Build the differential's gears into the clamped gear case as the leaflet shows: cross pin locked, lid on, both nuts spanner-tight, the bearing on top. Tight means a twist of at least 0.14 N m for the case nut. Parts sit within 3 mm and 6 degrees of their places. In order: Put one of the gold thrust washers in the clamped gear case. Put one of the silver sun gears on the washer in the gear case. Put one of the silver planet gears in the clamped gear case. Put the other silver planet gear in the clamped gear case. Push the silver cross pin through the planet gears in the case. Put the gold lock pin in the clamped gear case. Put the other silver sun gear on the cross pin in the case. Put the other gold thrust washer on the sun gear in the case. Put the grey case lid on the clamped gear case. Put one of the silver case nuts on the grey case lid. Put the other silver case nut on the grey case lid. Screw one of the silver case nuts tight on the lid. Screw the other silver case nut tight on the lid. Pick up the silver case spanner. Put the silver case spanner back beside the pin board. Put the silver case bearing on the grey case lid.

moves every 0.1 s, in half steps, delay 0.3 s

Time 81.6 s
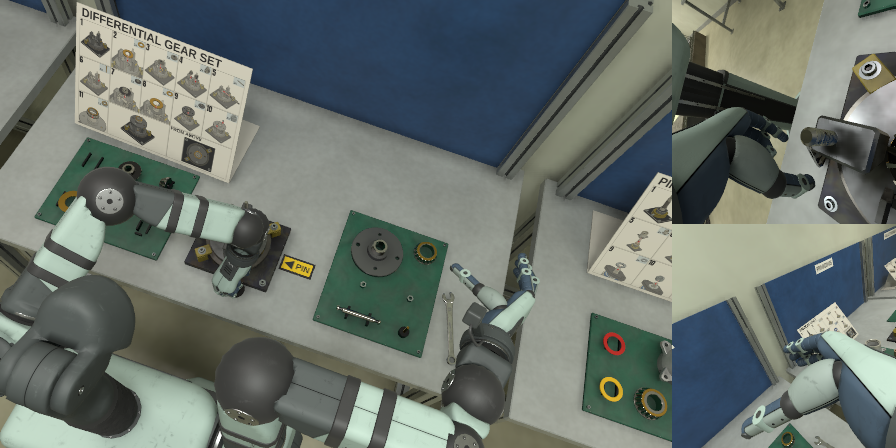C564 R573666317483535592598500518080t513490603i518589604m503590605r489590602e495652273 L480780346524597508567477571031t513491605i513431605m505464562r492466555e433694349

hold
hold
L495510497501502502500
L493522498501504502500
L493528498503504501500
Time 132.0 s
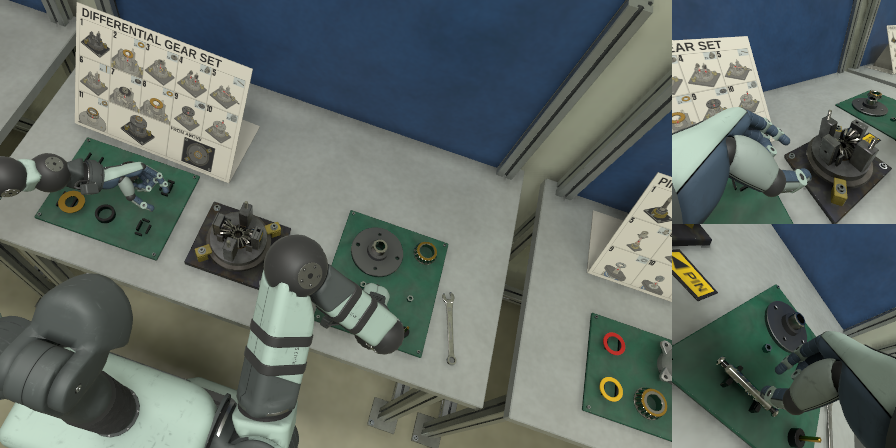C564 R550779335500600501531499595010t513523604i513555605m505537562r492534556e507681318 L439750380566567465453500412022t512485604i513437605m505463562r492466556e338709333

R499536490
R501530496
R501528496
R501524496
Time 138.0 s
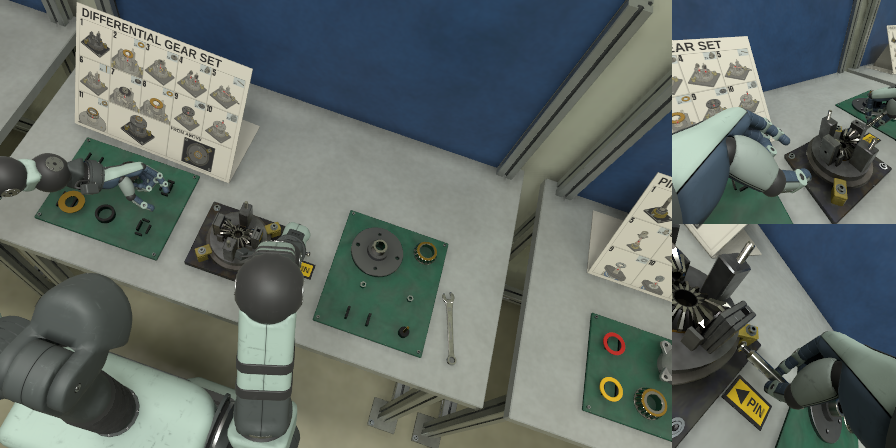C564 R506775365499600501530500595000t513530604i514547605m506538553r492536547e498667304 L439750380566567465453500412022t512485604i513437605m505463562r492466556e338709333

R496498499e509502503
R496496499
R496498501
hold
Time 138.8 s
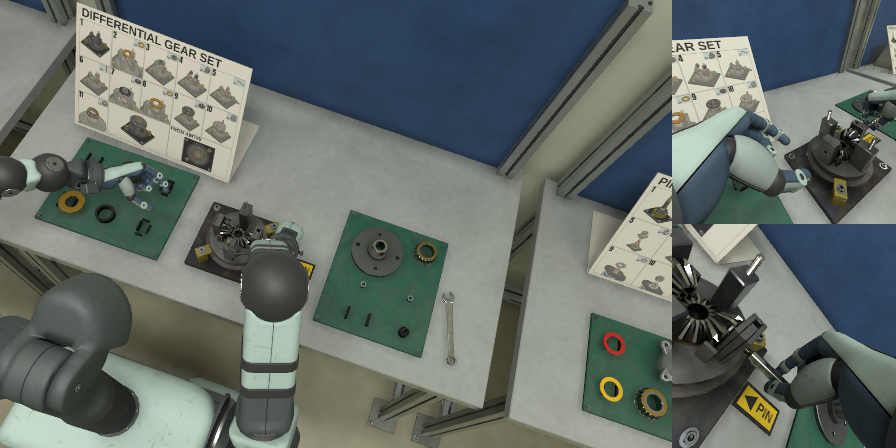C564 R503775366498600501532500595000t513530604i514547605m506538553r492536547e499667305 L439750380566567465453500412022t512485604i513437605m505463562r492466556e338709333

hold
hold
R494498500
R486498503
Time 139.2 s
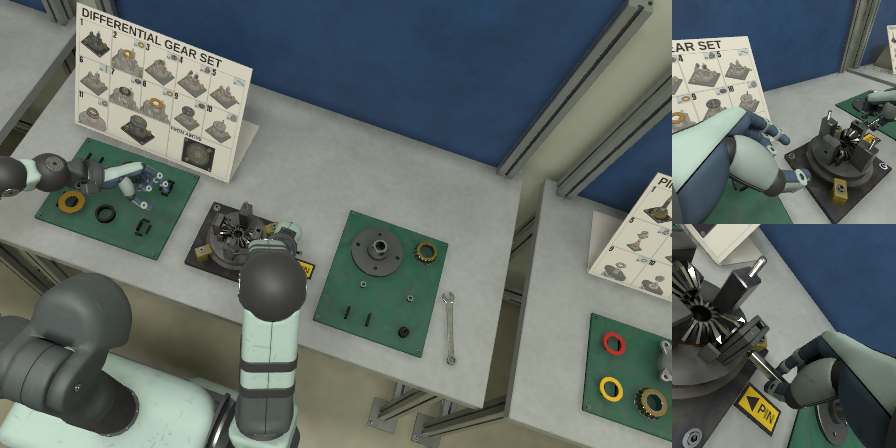C564 R502775366498600501532500595000t513530604i514547605m506538553r492536547e499667305 L439750380566567465453500412022t512485604i513437605m505463562r492466556e338709333

R482498504
R482498504e502506506
R484498503e511506507
R484500503503502501500e506506506
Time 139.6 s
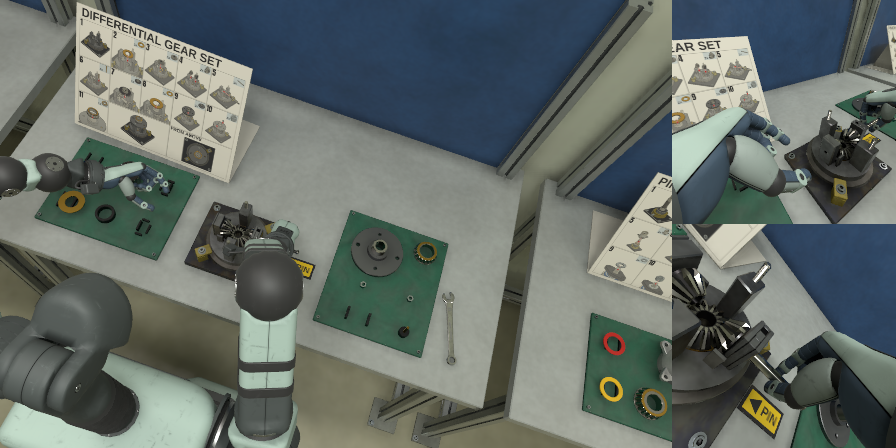C564 R499775367498600501532500595000t513530604i514548605m506538553r492536547e497667305 L439750380566567465453500412022t512485604i513437605m505463562r492466556e338709333

R484498503
R484498503
R490496501
hold
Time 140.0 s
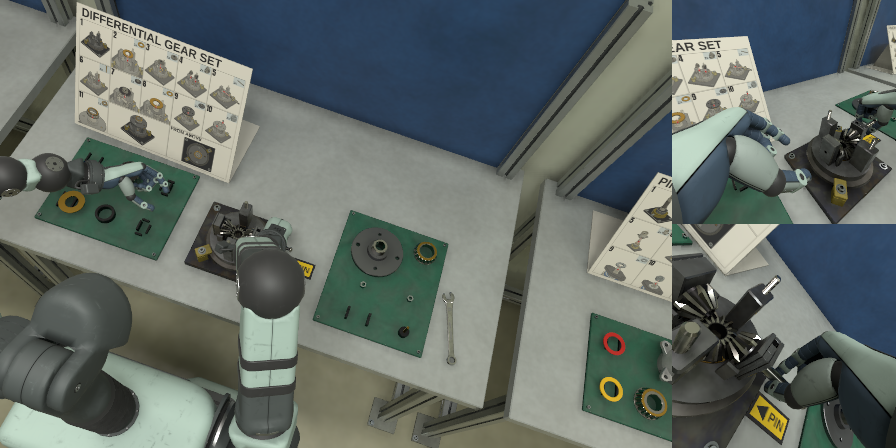C564 R496775368498600502532499595000t513530604i514548605m506538553r492536547e498668306 L439750380566567465453500412022t512485604i513437605m505463562r492466556e338709333

R501498497
hold
Rt501509497i501492497
Rt500503499i500497499
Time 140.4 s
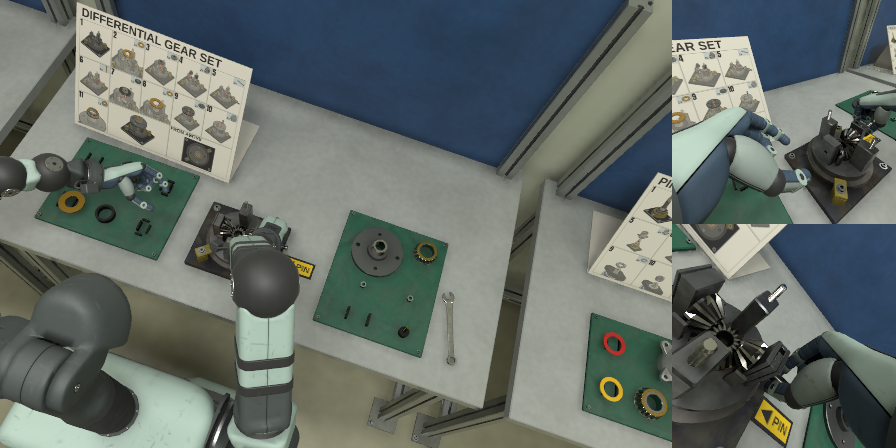C564 R495775369498600502532499595000t513530604i514548605m506538553r492536547e497668306 L439750380566567465453500412022t512485604i513437605m505463562r492466556e338709333

Rt500499500i500501500
hold
Rt500499500i500501500
Rt500499500
Rt500497500i500503500
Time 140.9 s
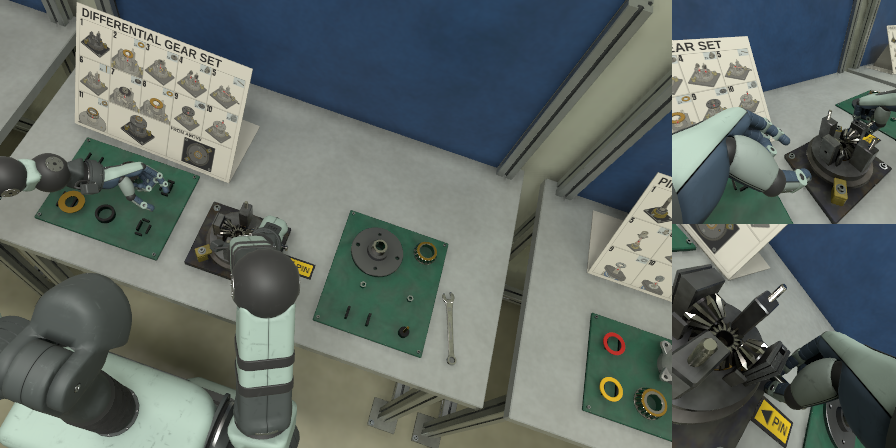C564 R495775369498600502532499595002t513529604i513549605m506538553r492536547e497668306 L439750380566567465453500412022t512485604i513437605m505463562r492466556e338709333

Rt500493500i499507500m500499502r500499502
Ri499507500m500499503r500499504
Rt500497500i499504500m500499506r500500505
Rm500500503r500499505
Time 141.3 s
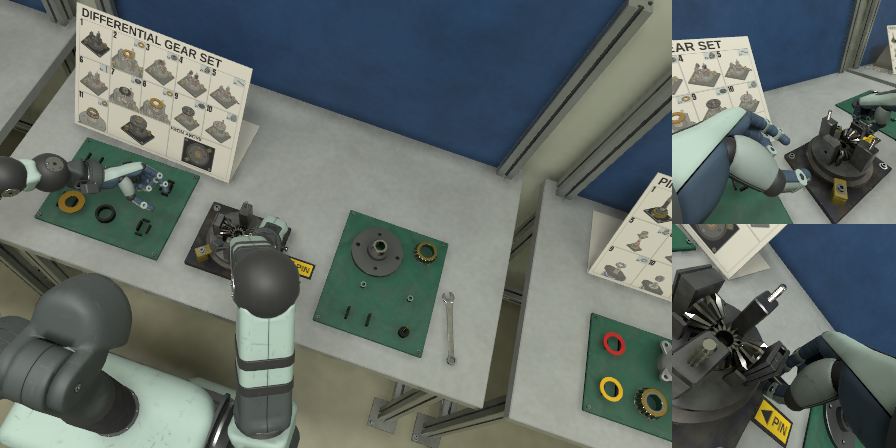C564 R495775369498600502532499595007t512525604i513552605m506538553r492535547e497668306 L439750380566567465453500412022t512485604i513437605m505463562r492466556e338709333

Rm500498504r500499504
R503500497m500499503r500499503
R516500492502500506500m500499503r500500502
R534500487504498513500
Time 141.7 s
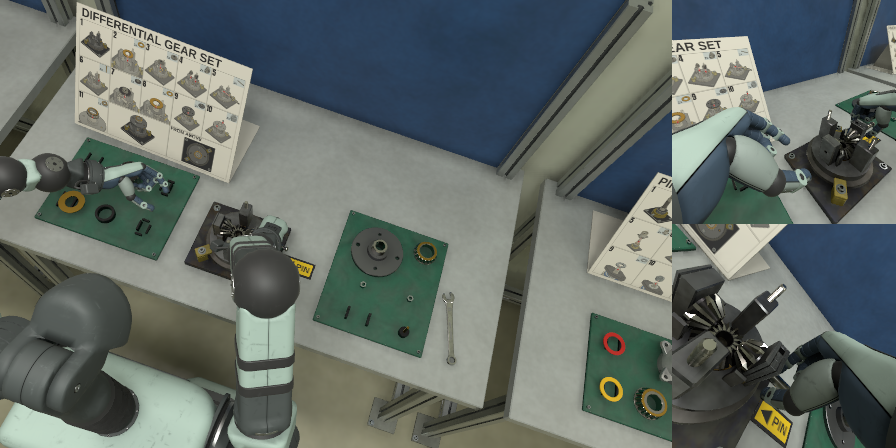C564 R495775369498600502532499595012t512522604i512557605m506537558r492534553e497668306 L439750380566567465453500412022t512485604i513437605m505463562r492466556e338709333

R551500481506498519500m500500502r500500501
R558500479507498521500
R554500480507500521500m500501501
R541500482506500517500
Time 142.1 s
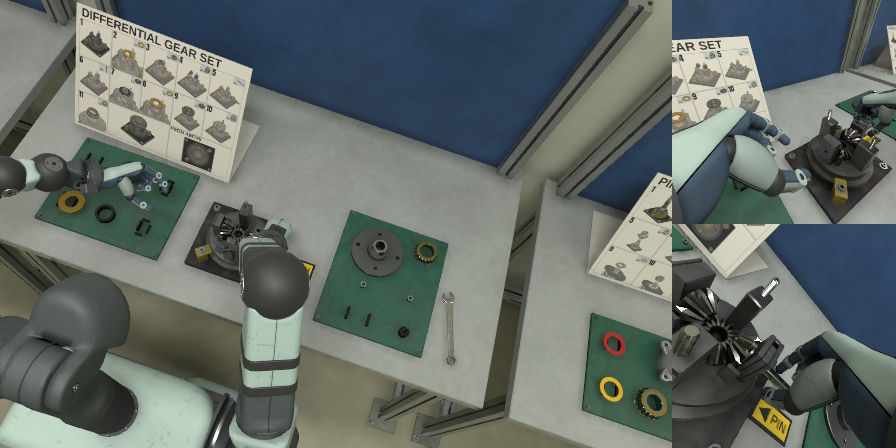C564 R499775367492600504532499595011t512522604i512557605m506535560r492534555e507668305 L438750380566567465453500412022t512485604i513437605m505463562r492466556e338709333

R522498489m500501501
R507498496
hold
hold
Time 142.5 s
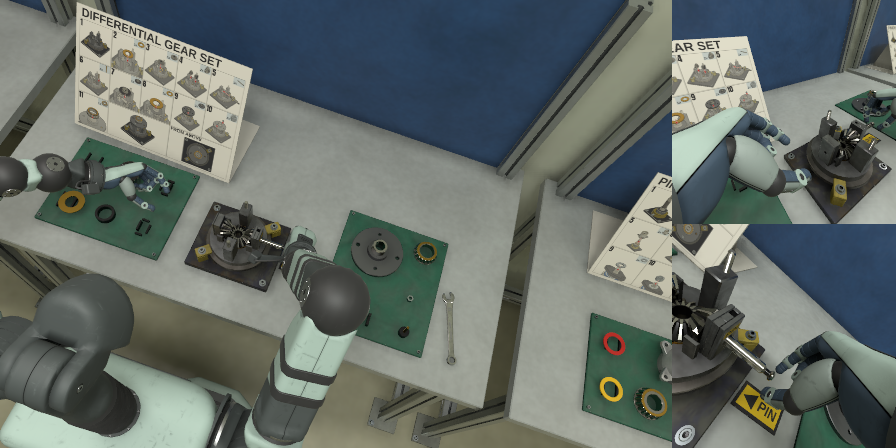C564 R509775364479597508531499595011t512522604i512557605m506536562r492534555e522669300 L439750380566567465453500412022t512485604i513437605m505463562r492466556e338710333

R502500493503500508500
R502498487508498516500
R504498482509498522500
R504498480508498525500
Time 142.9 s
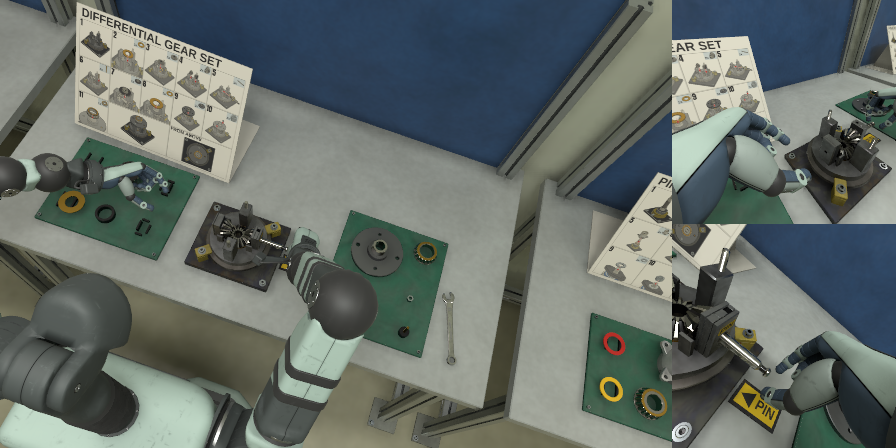C564 R509775364478597508531499595011t512522604i512557605m506536562r492534555e524669300 L438750380566567465453500412022t512485604i513437605m505463562r492466556e338710333

R496498487506500519500
R487498494504500513500
R477498501
R472500505
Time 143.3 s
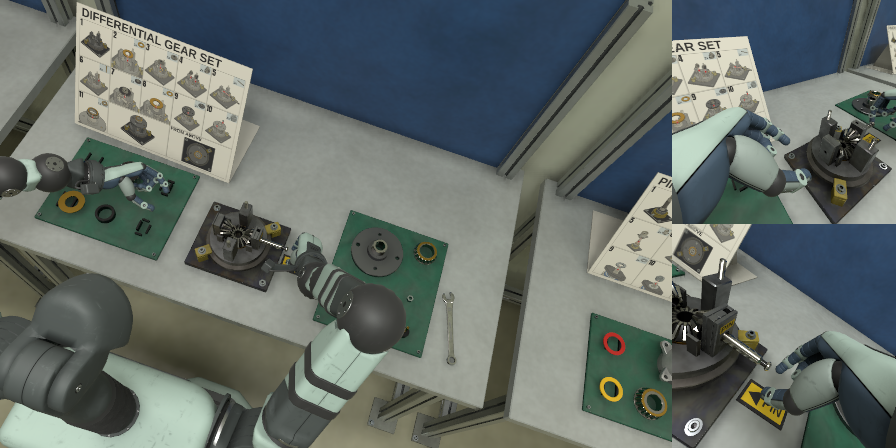C564 R509774361462592513531499595011t512522604i512557605m506536562r492534555e535672295 L439750380566567465453500412022t512485604i513437605m505463562r492466556e338710333

R471500508
R471498508
R473498507
R473498507
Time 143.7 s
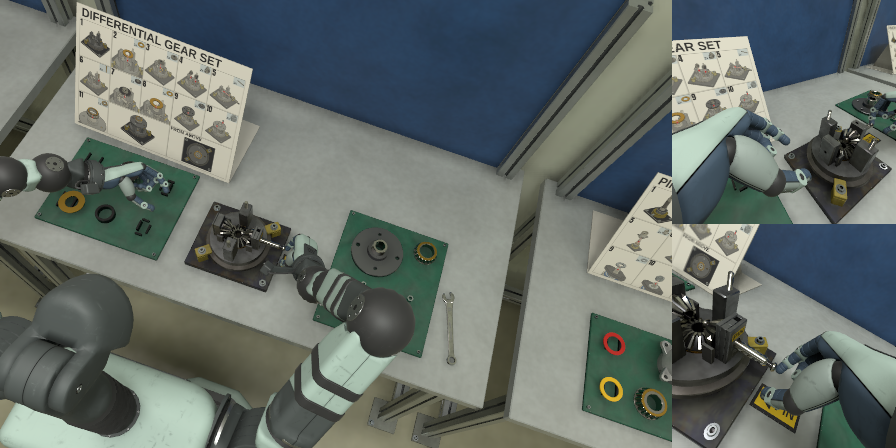C564 R504774362459590514530499595011t512522604i512557605m506536562r492534555e533673297 L439750380566567465453500412022t512485604i513437605m505463562r492466556e338710333

R477498506
R480498504
R484500503
R486500503
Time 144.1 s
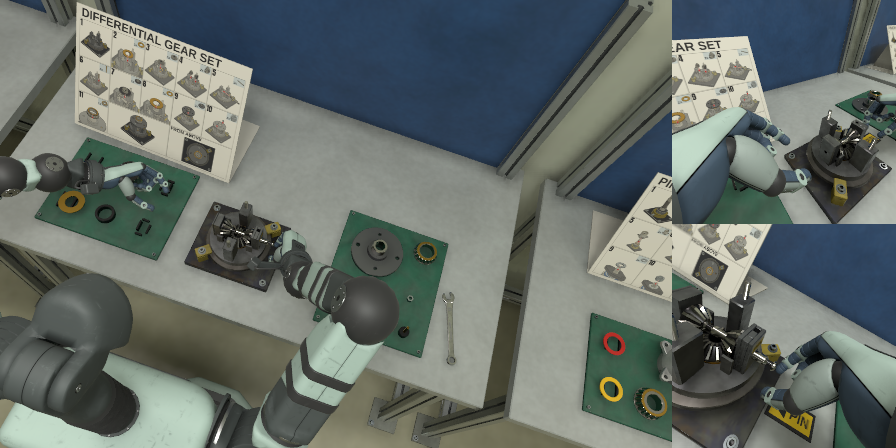C564 R498774364459590514530499595011t512522604i512557605m506536562r492534555e528672301 L439750380566567465453500412022t512485604i513437605m505463562r492466556e338710333

R486498503
R488498502
R488500502
R488500502
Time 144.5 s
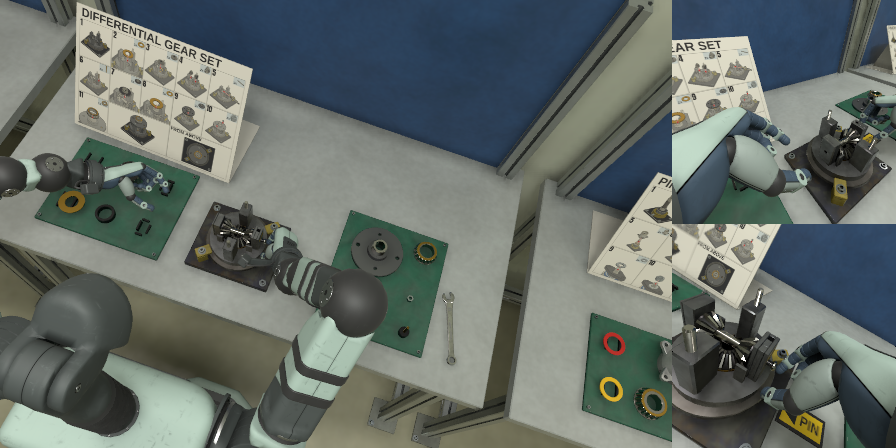C564 R494774365459590514530499595011t512522604i512557605m506536562r492534555e525672302 L439750380566567465453500412022t512485604i513437605m505463562r492466556e338710333

R492498501
hold
hold
hold
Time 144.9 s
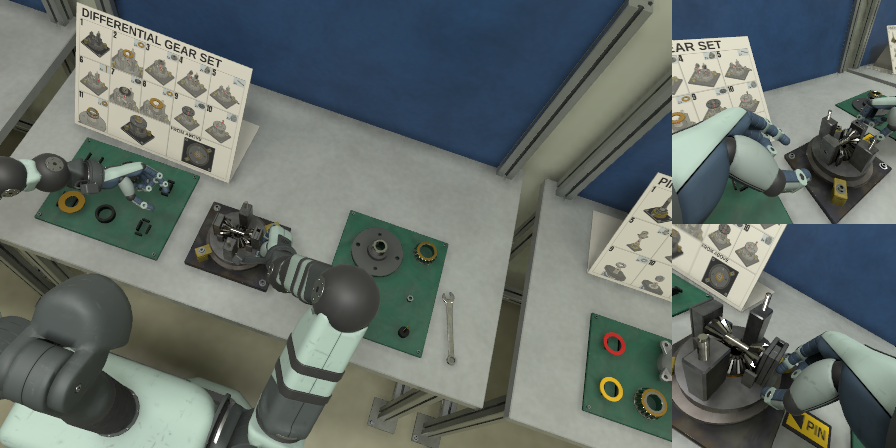C564 R492774366460590514531499595011t512522604i512556605m506536562r492534555e523672304 L439750380566567465453500412022t512485604i513437605m505463562r492466556e338710333

R516494491
R539488483i501500500
R560476472
R570462464 L503498497500500500500
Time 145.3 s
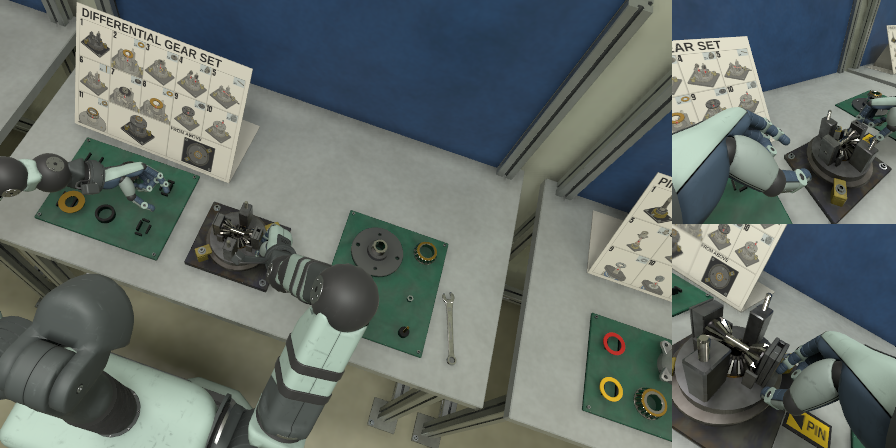C564 R492774366459590514531499595011t512522604i512556605m506536562r492534555e524671303 L439750380566567465453500412022t512485604i513437605m505463562r492466556e338710333

R560462463
R544470473i499500500
R523484486
R507494496
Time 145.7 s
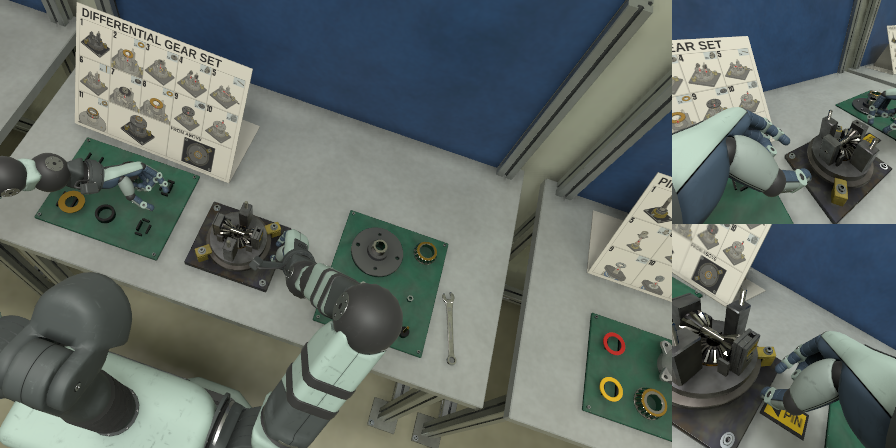C564 R505767360459590514531499595011t512522604i513556605m506537562r492534555e534668290 L439750380566566465453500412022t512485604i513437605m505463562r492466556e338710333

hold
hold
hold
Rt500496501i500505501
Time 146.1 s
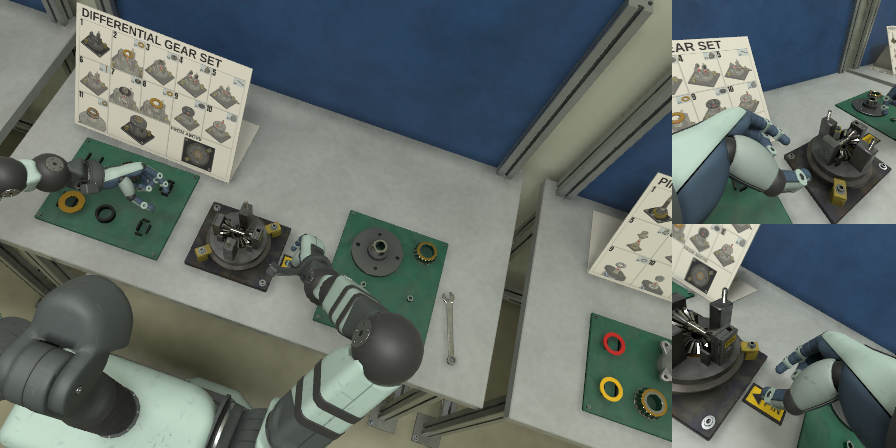C564 R508766358459590514530499595011t512522604i512557605m506537562r492534555e536668286 L439750380566566465453500412022t512485604i513437605m505463562r492466556e338710333

Rt500487502i500515502
Rt500476501i500524500
Rt500472498i500526497
Rt500479497i500519497
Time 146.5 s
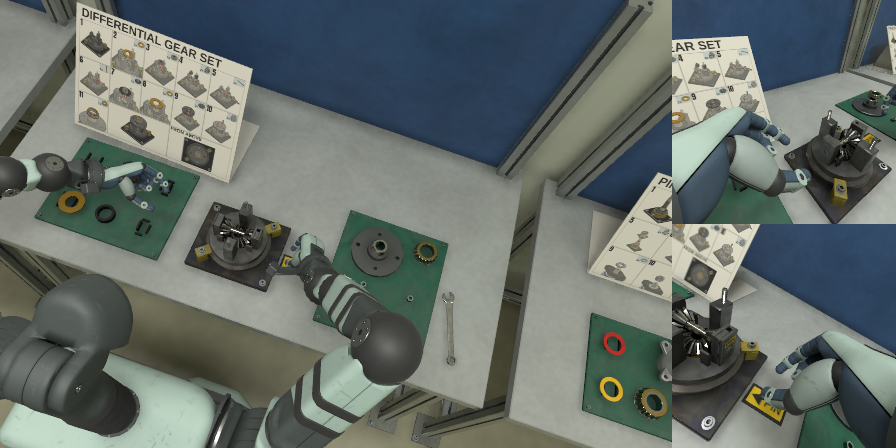C564 R508765358459590514530499595014t512520605i512559606m506537562r492534555e536667286 L439750380566566465453500412022t512485604i513437605m505463562r492466556e338710333

hold
hold
hold
R523498486499498496500t500501501i500498501
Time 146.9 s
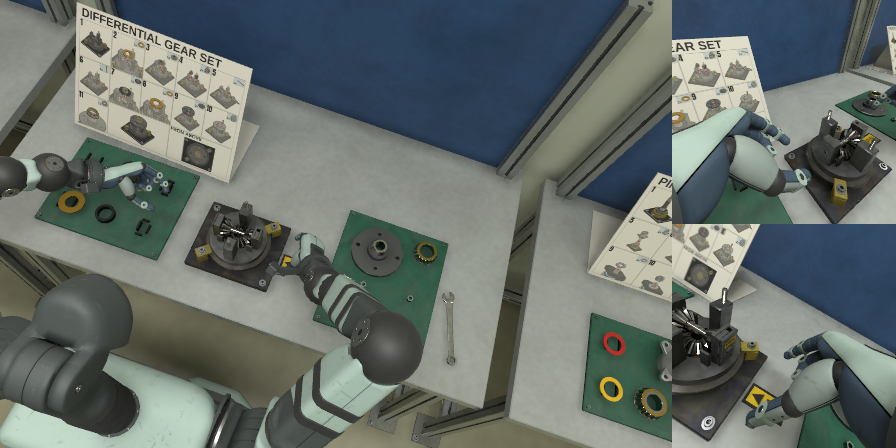C564 R508766358459590514530499595058t512491604i512589604m506537562r492534555e536667286 L439750380566566465453500412022t512485604i513437605m505463562r492466556e338710333

R546500474499496492500t500505501i500495501
R572500462498494488500t500508500i500492498
R588502454497494484500t500510496i500490493 L503498495
R597502449496494482500t500510493i500490489
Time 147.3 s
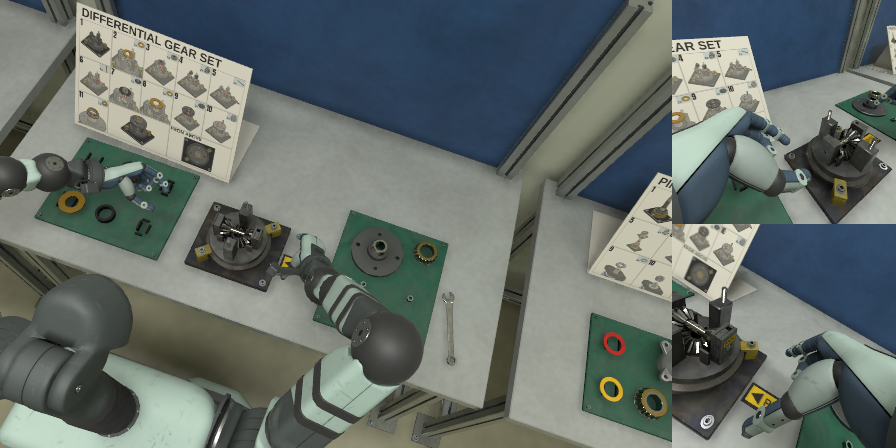C564 R511765357461591513530499596058t512490604i512587605m506537562r492534555e538668283 L438750380566566465453500412022t512485604i513437605m505463562r492466556e338710333

R597502449496492480500t501507494i501491488
R596502451496492480500i501491492
R596502451494492483500i501490497
R595502450494494483500t498494491i501490500e497494478
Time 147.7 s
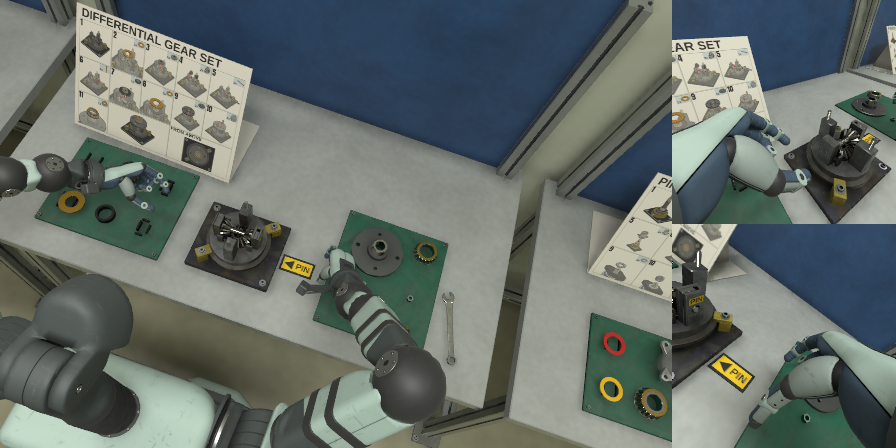C564 R531766347472595510525497597036t515506603i512573597m506537562r492534555e544668271 L439750380566566465453500412022t512485604i513437605m505463562r492466556e338710333

R599502448496494480500t498498488i501489500e480484504
R597502451496492480500t499504491i500495500e475484525
R594504452496492482500t500508494i500496500e483492537
R588516454496494482500t501510497i500498500e497506547
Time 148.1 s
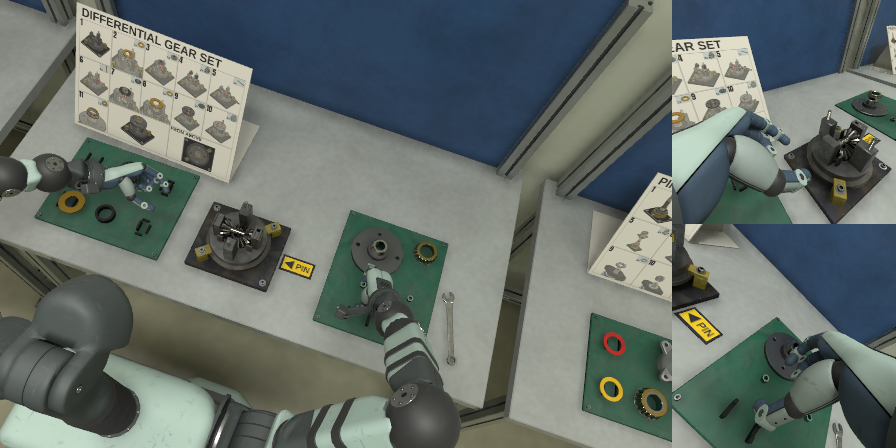C564 R552767337484599505520498598030t513505598i514561592m506537562r492534555e544667265 L439750380566566465453500412022t512485604i513437605m505463562r492466556e338709333

R577530460497496484500t501511499e509518554
R546544474t501510500e523530545
R518550490499498496500t500503500i500497499e530532528
R501534497t501505497i502491496m500500498r500500498e521522512
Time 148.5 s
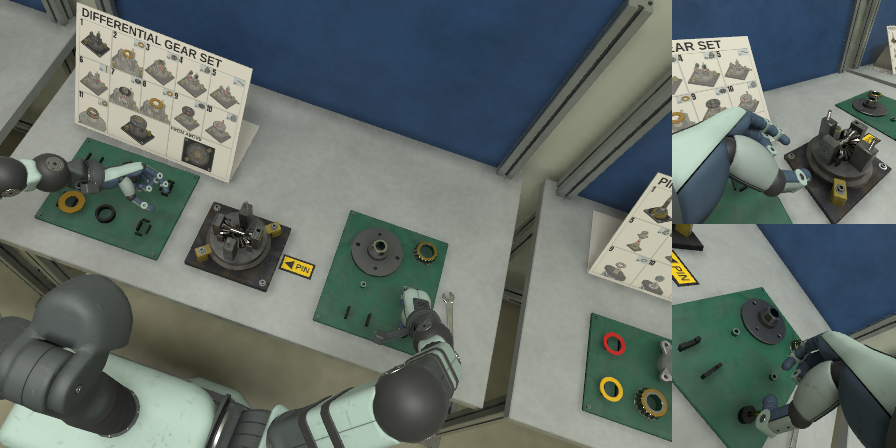C564 R572769327498600502514498599019t513514591i514555592m506537562r492534555e543668274 L439750380566566465453500412022t512485604i513437605m505463562r492466556e338709334

Rt500499499i500501500m499500500r500500501e508508504
Rt501502500i500503501r500500501
Rt501502500i499505502m500500501r500500501
Rt500503501
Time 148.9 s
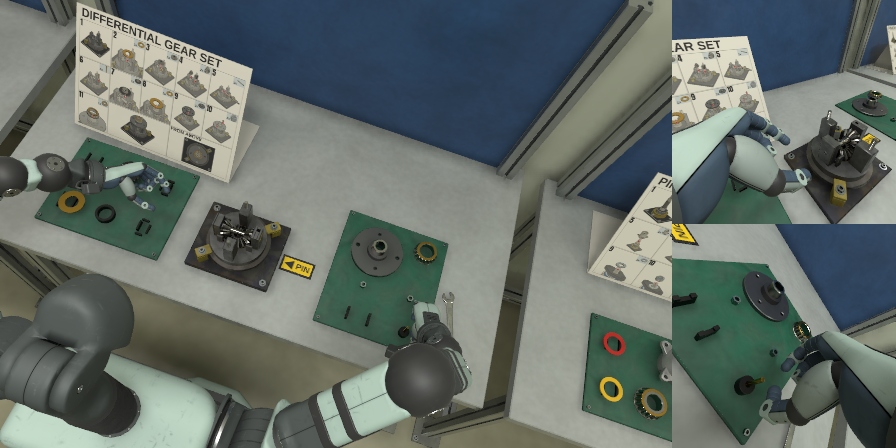C564 R576777326500600501513499599009t514522590i515550590m506537562r492534555e547672277 L439750380566567465453500412022t512485604i513437605m505463562r492466556e338709333

hold
hold
R497500499
hold
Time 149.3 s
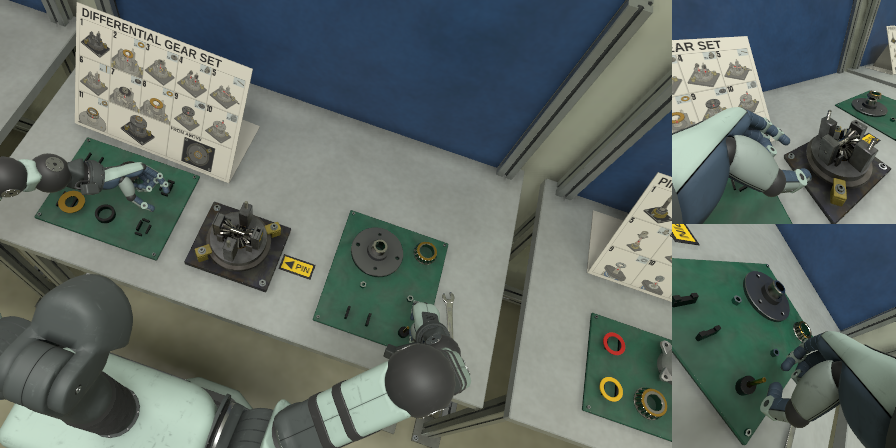C564 R576777325500600501513499599009t514524590i515555592m505537562r492534556e547672277 L439750380566566465453500412022t512485604i513437605m505463562r492466556e338709333

hold
hold
R497510499
R495522497
R497524497
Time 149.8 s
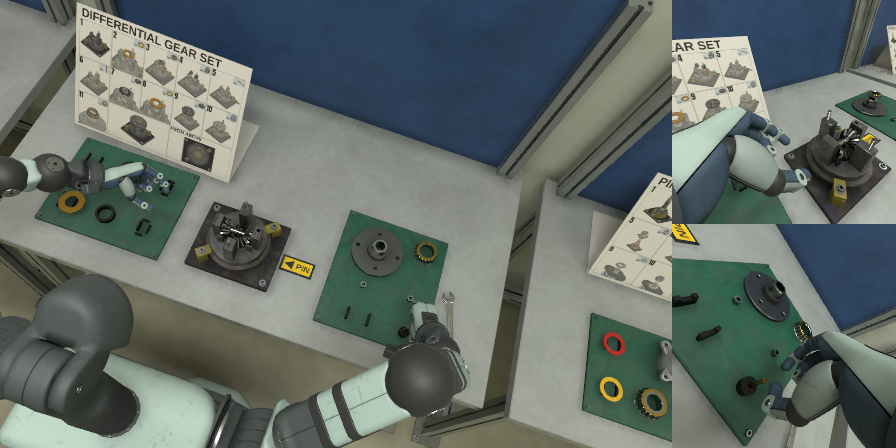C564 R576777326500600501513499599008t514524591i515555592m506537562r492534556e547672277 L439750380566566465453500412022t512485604i513437605m505463562r492466556e338709333

R497522499
R499520498
R499518498
R499510498
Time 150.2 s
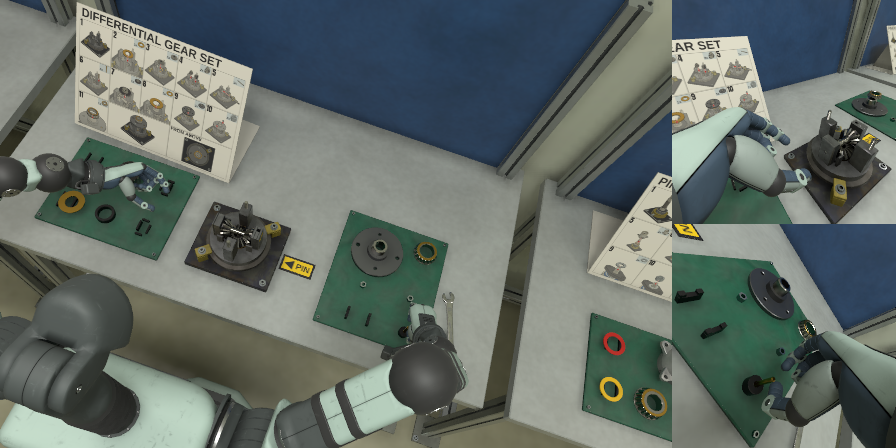C564 R575782325500600501513499599008t514524591i515555592m506537562r492534556e549675279 L439750380566566465453500412022t512485604i513437605m505463562r492466556e338709334

hold
hold
Rt501501500i500498500
Rt500504500i500495500
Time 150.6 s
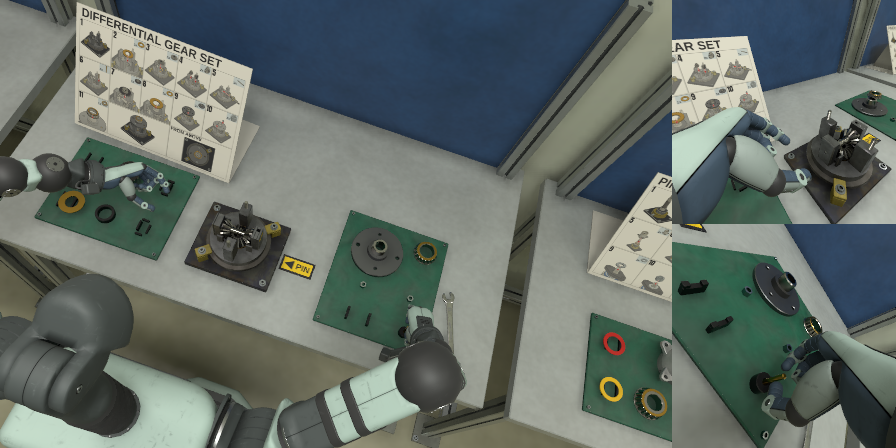C564 R575785326500600501513499599008t514524591i515555592m506537562r492534556e551677279 L439750380566567465453500412022t512485604i513437605m505463562r492466556e338709333

hold
Ri501495500
Rt500502499i500495500
Ri501495500
Rt500502500i500495500
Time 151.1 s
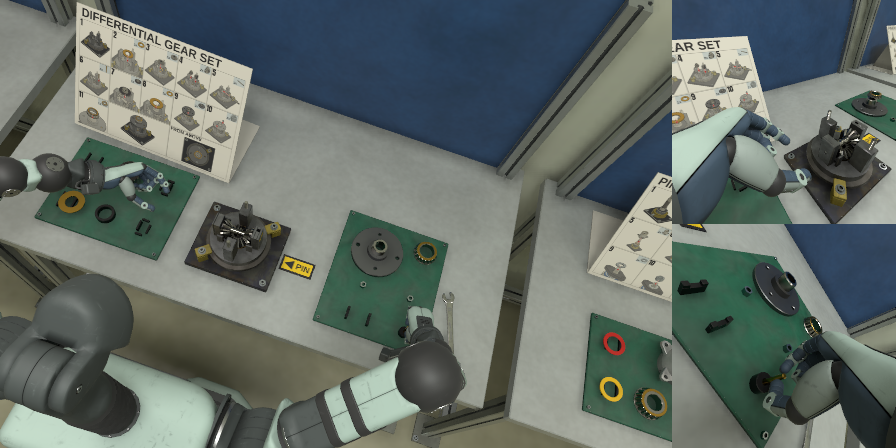C564 R575785326500600501513499599002t514528591i515549592m506537562r492534556e551677279 L439750380566566465453500412022t512485604i513437605m505463562r492466556e338709333

Rt501503500i501495499
Rt500499500i500499500
Rt501502498i501498498m500500499r500500499
Rt501503498i501497498m500500497r500500497
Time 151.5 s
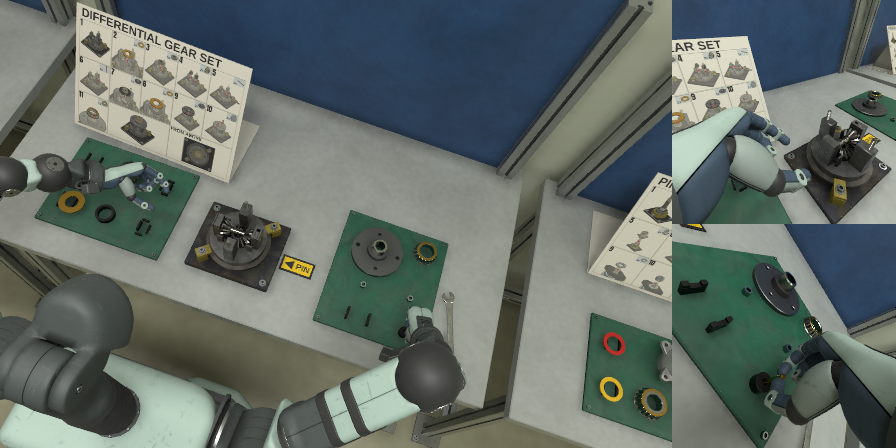C564 R575785326500600501513499599000t514529591i516545592m506537562r492534556e551677279 L439750380566566465453500412022t512485604i513437605m505463562r492466556e338709333

hold
Rt500504499i500496499m500500497
Rm500500497r500500498
Ri500496498r500500498
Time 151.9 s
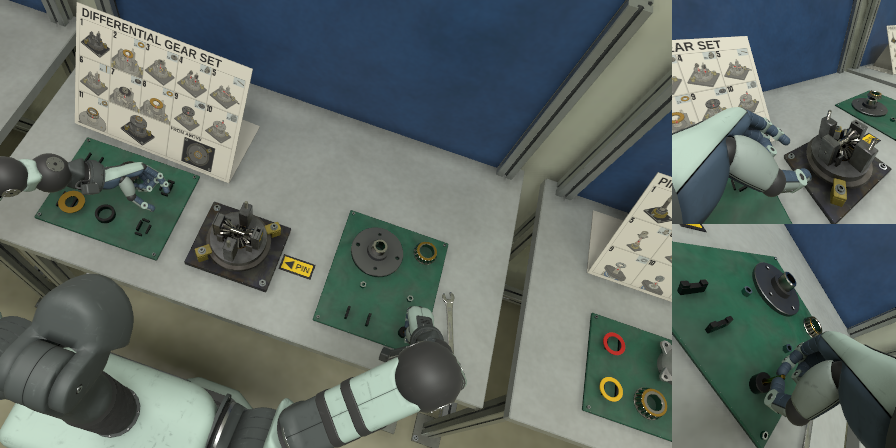C564 R575785326500600501513499599000t515529590i516545591m506537560r492534553e551677279 L439750380566567465453500412022t512485604i513437605m505463562r492466556e338709333

Rm500500497r500500498
hold
Rm500500498r500500498
R499492498
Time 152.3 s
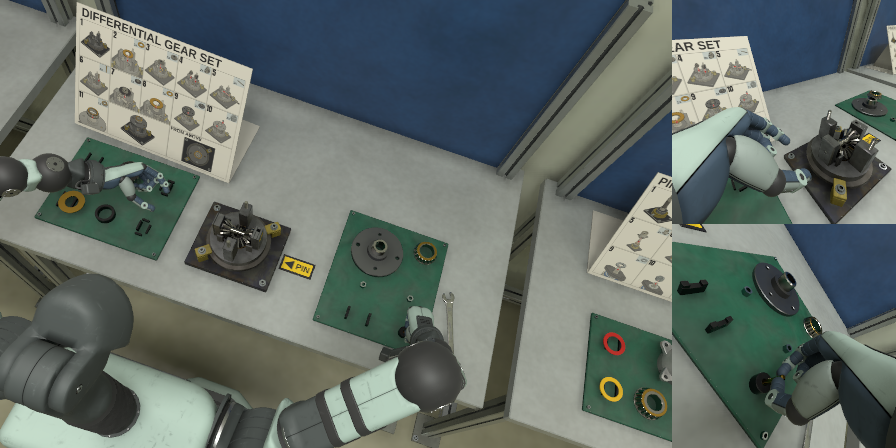C564 R575785326500600501513499599000t514530590i516544592m506537556r492534551e551677279 L439750380566567465453500412022t512485604i513437605m505463562r492466556e338709333

R499484498
R497480499
R497480497m500501499r500501499
R497480497
R496474501
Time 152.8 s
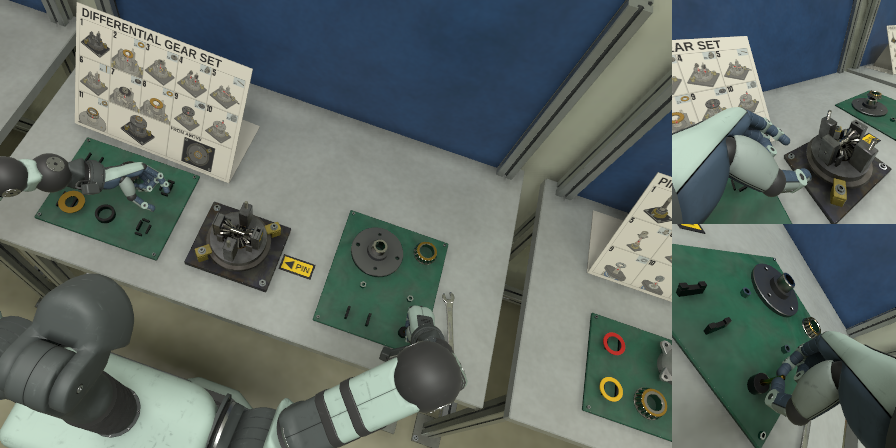C564 R575783326500600501513499599000t514530590i516544592m506537555r492534549e550675279 L439750380566567465453500412022t512485604i513437605m505463562r492466556e338709333

R489458506t501505498i501496498r500501499
R477442512
R452440526
R429452540
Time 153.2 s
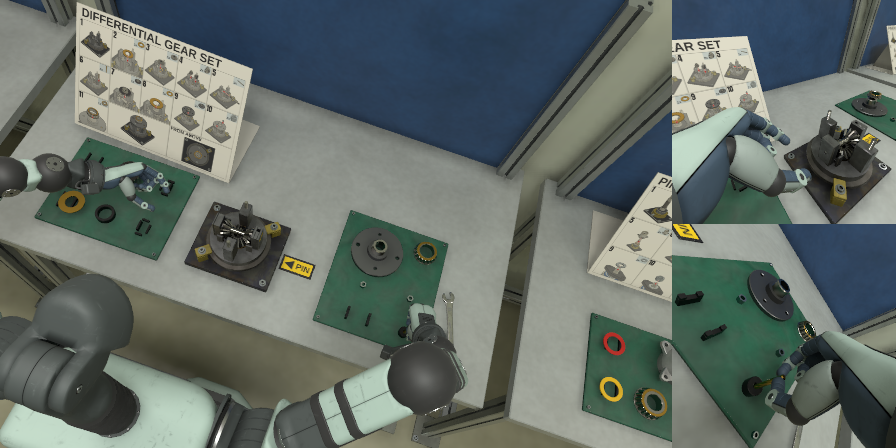C564 R575778326500600501513499599000t514530590i516544592m506538554r492535548e546671278 L439750380566567465453500412022t512485604i513437605m505463562r492466556e338709333

R416466551
R413474554501500502500
R413476554
R412478552
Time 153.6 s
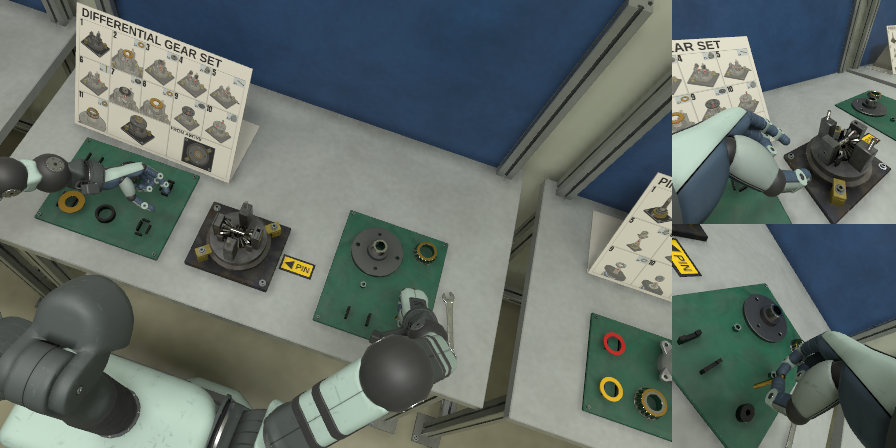C564 R561766334500600501513499599000t515530590i516544592m506538554r492536548e532663281 L439750380566566465453500412022t512485604i513437605m505463562r492466556e338709334

R412478552
R412476552
R413476554
R413478554
